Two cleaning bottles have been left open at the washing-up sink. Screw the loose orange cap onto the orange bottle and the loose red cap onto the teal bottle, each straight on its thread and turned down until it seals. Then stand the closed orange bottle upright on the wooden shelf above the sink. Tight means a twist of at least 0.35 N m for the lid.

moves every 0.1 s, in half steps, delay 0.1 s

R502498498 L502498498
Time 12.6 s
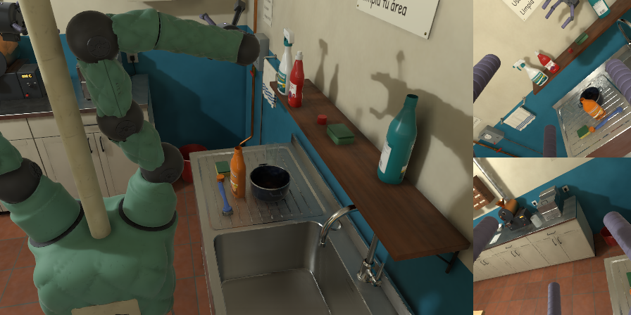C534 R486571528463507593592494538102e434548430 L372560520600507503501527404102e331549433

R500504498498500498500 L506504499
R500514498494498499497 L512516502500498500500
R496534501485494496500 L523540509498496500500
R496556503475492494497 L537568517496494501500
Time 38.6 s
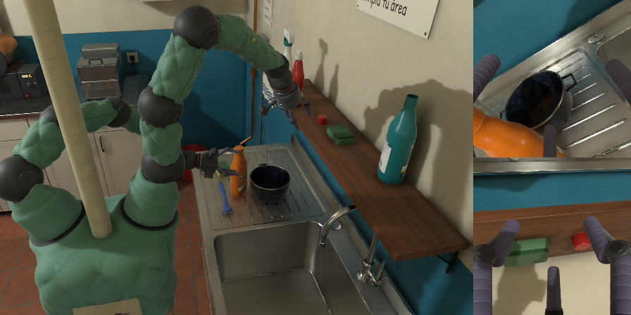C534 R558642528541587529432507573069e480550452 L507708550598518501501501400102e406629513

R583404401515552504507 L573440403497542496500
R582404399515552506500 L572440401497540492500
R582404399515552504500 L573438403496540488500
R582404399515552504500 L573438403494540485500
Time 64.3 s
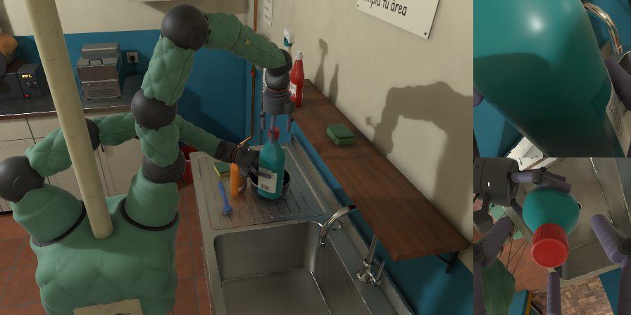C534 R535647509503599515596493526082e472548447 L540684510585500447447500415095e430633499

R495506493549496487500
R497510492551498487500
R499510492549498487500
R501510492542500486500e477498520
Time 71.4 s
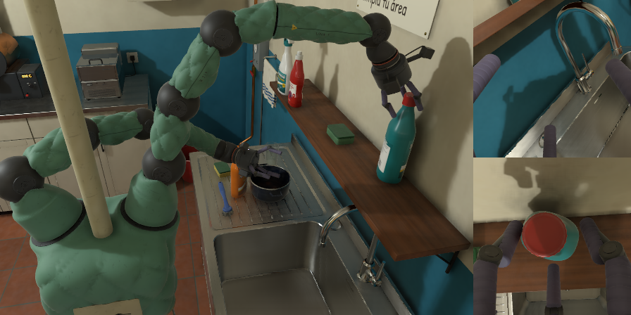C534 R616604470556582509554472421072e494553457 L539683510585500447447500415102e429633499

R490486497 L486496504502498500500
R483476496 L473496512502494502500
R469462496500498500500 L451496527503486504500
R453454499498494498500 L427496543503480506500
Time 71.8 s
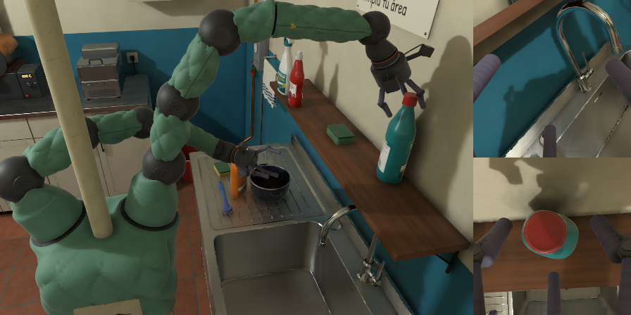C534 R615602470556582509554472421082e493553457 L538684511586500448448500414102e428631500

R435462509492484499500 L405496558503472506500
R421484528486474500500 L391496568503468506500
R414520549480460501500 L381496574503464504500e415436539
R413552567474448500500 L380498576502464502500e413448539
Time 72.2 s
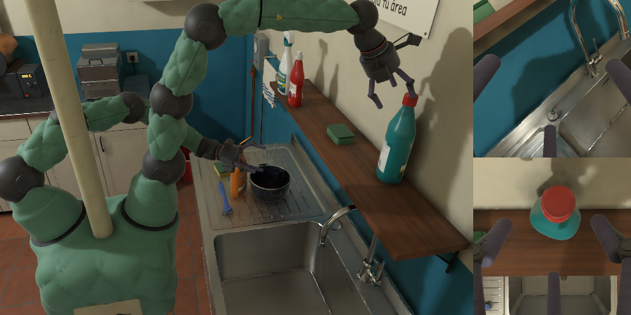C534 R606597472556582510560468427082e484549457 L524683520592504462462500408102e417620505

R410574578471440498500 L382498576500464498500
R409584582471436498500 L382496576499464496500
R405586584471436498500 L381496570499464496500
R405588584471434496500 L380496564500464498500
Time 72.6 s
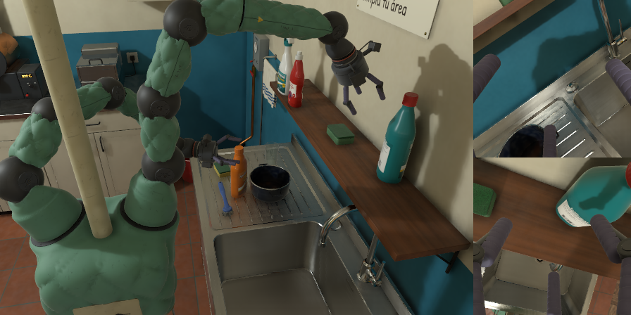C534 R591608485553584514579458456082e474547454 L504683534598503482482500402102e402612511

R403588585473434496500 L381498556500464502500
R405588584473434494500 L382496549501464504500
R405588584475434494500 L383496545501464504500
R405588586477432493500 L383496543500464502500
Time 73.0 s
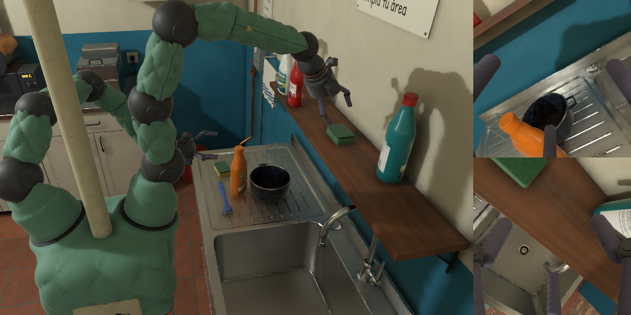C534 R575623500549585519587451496082e470547450 L483683544600503504504500400102e386606514

R405588586477432491500 L383498541500464500500
R405586586478432491500 L381496542500462498500
R405588586478432489500 L383496541501462496500
R403588587480432489500 L383496543501464496500
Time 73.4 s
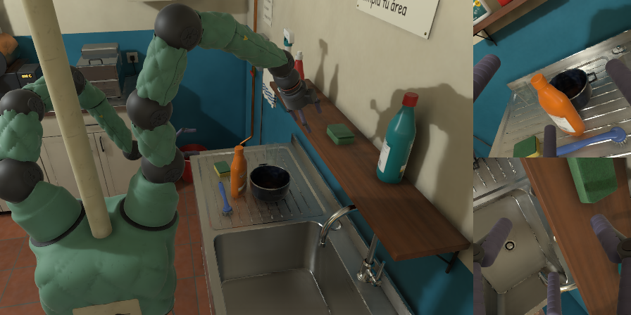C534 R560639515545586525578449537082e473549448 L463683552597504525525500403102e372603513

R403588587480432487500 L387496545502464498500
R403588587482432486500 L391496546500464500500
R405588586482432484500 L396496547500462502500
R405588586484432484500 L398496547500462502500
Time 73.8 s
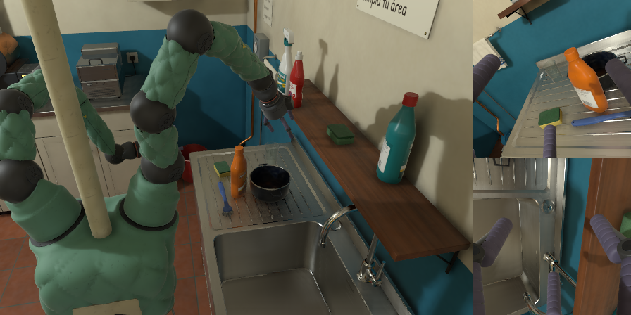C534 R544654530540586531552451570082e479552451 L444683560589503545545500411102e360602512

R405588586486432484500 L400498547500462500500
R405588584485434482500 L402496547500464498500
R405588586485434480500 L407496544502466498500
R405588586487434480500 L419496538504470497500
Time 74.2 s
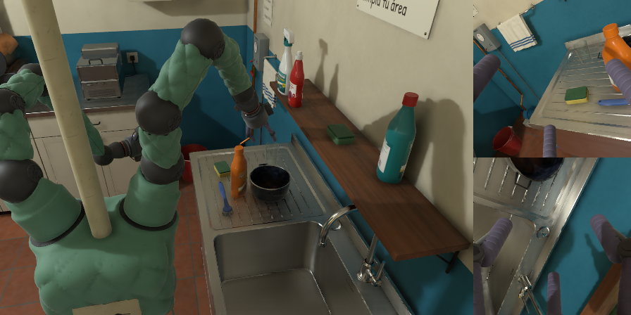C534 R528670545535586537515456589082e484559461 L427683568577503563563500423102e351601510

R407586586489432477500 L437496527504476497500
R409586584489434477500 L456496518504484497500
R416580577491438477500 L475496510
R425570567491446481500e499556575 L488496504502496498500
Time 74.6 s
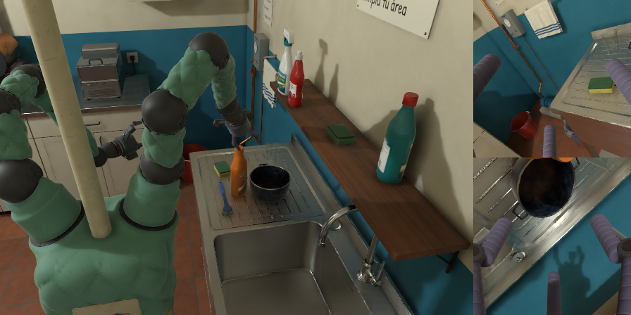C534 R512685560530585542474465590082e486570474 L415683574567501574574500433102e347602509

R443550551496460484500e496546559
R461534536498472488500
R481516519
hold
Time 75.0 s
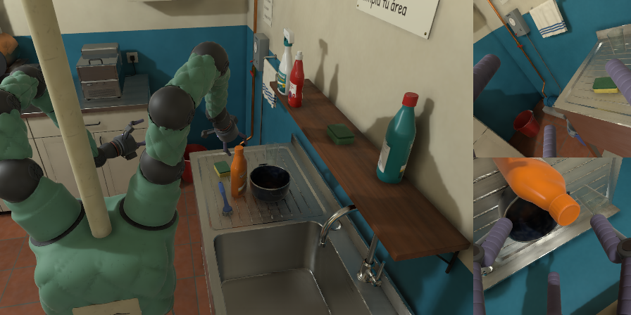C534 R501696571527584546447473580082e485579485 L414683575566500575575500434102e346603509

hold
hold
R498496498500500500500
hold
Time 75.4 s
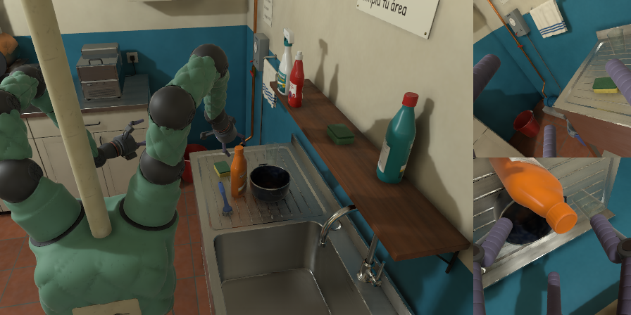C534 R501697572527584547446473579082e485580485 L414683574566500575575500434102e346603509

R497496496
hold
R499498496
R503510504
R508522511
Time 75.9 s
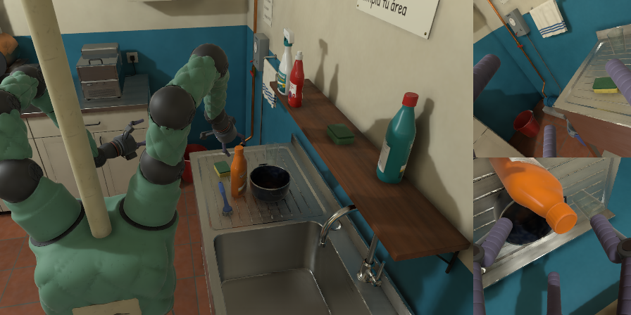C534 R501697572527584547446473579082e485579485 L414683574566500575575500434102e346603509

R513540520
R518550528
R518554528
R516550526
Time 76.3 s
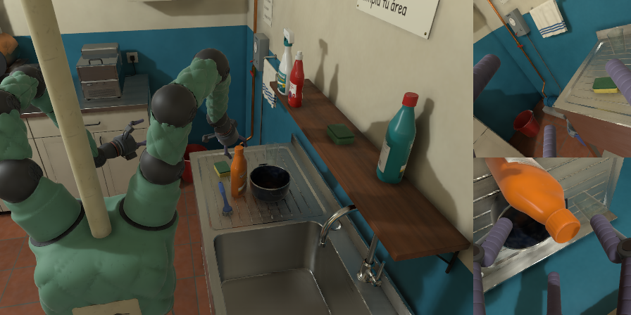C534 R503703575527584547446473580082e486585489 L414683574566500575575500434102e346603509

R511538521
R508526513
R503512506
R500504500
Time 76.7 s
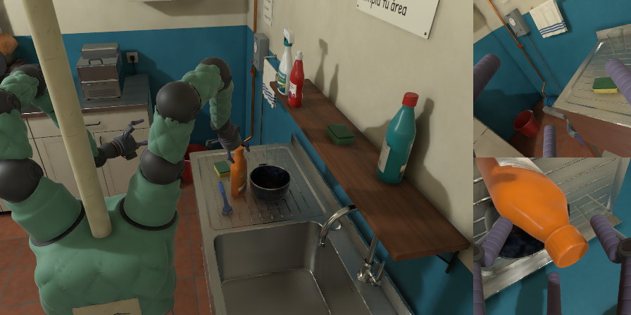C534 R506711580527584547446473580082e487593495 L414683574566500575575500434102e346602509

hold
R500496498500500500460
R500496498500500500460
R498496498500500500460
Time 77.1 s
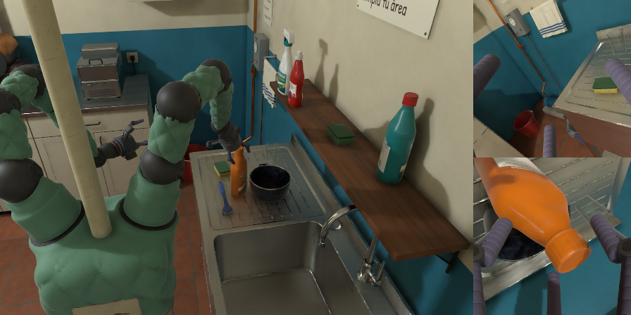C534 R506712580527584547446473579082e487593495 L414683574566500575575500434102e346602509

hold
R498496498500500500460
R497496496500500500466
hold
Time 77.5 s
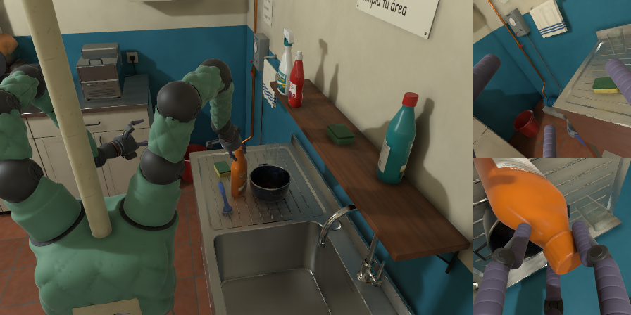C534 R506712580527584547446473579046e487593495 L414683574566500575575500434102e346603509

hold
hold
hold
R497490496
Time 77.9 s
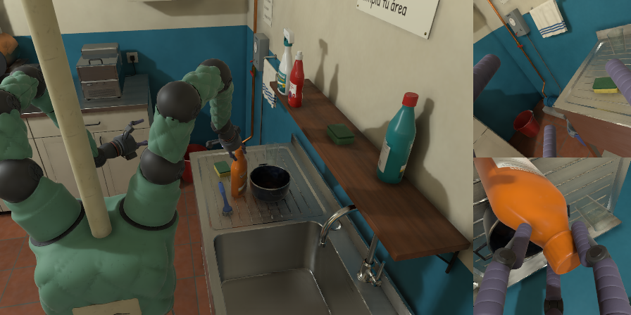C534 R506712580527584547446473579045e487593495 L414683574566500575575500434102e346603509

R497482496
R495464497
R493442497
R494410499
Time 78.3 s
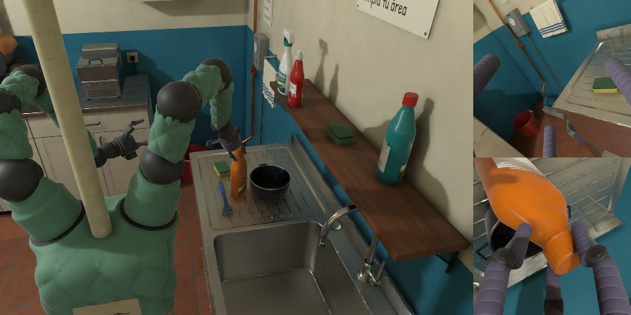C534 R505710580526585546446474580045e487590494 L414683575566500575575500434102e346602509

R492388497
R497364492
R505350489502502500500
R522346485502506500500e505406453
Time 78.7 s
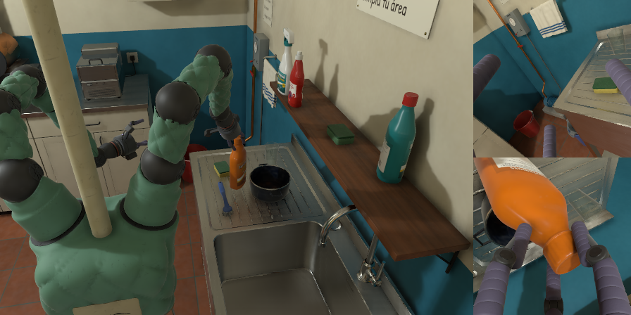C534 R504696579526585546446473580045e487580490 L414683574566500575575500434102e346602509

R536348481502510498500e505414449
R549350475502512498500
R558352471502514498500
R562352469502514500500
